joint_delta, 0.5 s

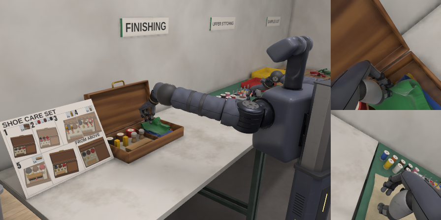R joints 81 80 -76 108 -104 55 -152, 547 -379 134, 8 9 -99, 99 9 9, 25, tips 15 27 124, 24 67 125, 6 67 125, -10 40 66, -22 39 59. L joints 100 37 -112 70 76 -59 58, 701 280 76, -9 -3 -100, -95 -30 10, 0, tips 13 -36 125, 24 -48 125, 7 -51 126, -10 -43 56, -22 -42 51. Torso joints 599. Base. Camera -630 1065 680, 79 -52 -33, -55 -84 3

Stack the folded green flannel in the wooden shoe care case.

Rt500500500i500500500m500500501r500500500l501500499 L493493503483502504491525t503509499i500480501m499484499r500503506l501502506 B500500500
